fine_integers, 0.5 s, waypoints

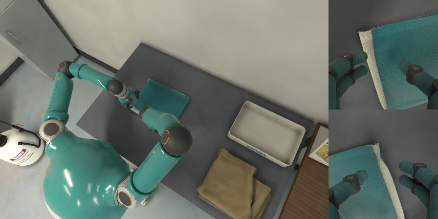R 404 -119 103, 18 -4 -98, -95 24 -19, 45, tips 0 -32 145, 12 31 146, -12 31 146. L 445 91 102, 17 -3 -98, 96 -23 18, 46, tips 0 32 145, 12 -31 146, -12 -31 146. Base. Camera 164 -422 1170, 28 28 -92, 53 -84 -10
40425,-11926,10330,-18547,23753,-2192,4531,0,-3185,14518,1152,3054,14632,-1152,3058,14641,44484,9103,10215,23631,18566,1816,4557,0,3197,14536,1152,-3058,14624,-1152,-3080,14648,0,0,0

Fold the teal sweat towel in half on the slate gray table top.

42623,-10795,13243,-15282,26992,-1246,4541,0,-3199,14510,1151,3102,14645,-1152,3135,14628,53006,8054,13156,26656,15279,623,4581,0,3220,14536,1152,-3080,14631,-1151,-3109,14651,-26,-2,0
